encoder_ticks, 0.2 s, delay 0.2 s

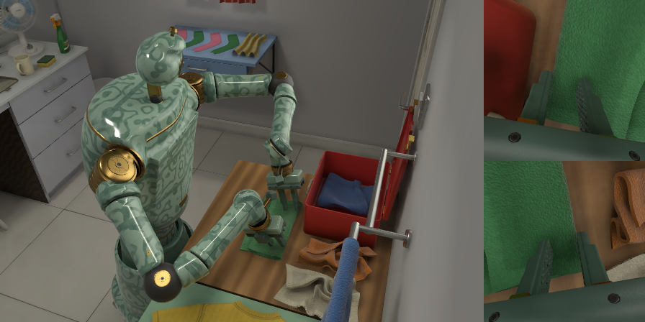R joints 69 39 -63 116 -152 97 -53, 518 -101 38, 29 30 -91, 95 -1 30, 28. L joints 103 31 -103 112 -133 74 -27, 520 59 38, 28 -22 -93, -96 2 -30, 28. Torso joints 212. Base. Camera 752 -948 1026, -29 74 -61, 94 34 -4
2830,2489,1329,3373,316,3150,1440,28,3224,2399,873,3317,537,2895,1743,28,212,0,0,2048

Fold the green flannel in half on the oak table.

2867,2499,1338,3398,351,3198,1441,30,3258,2412,889,3342,582,2927,1724,30,212,0,0,2048
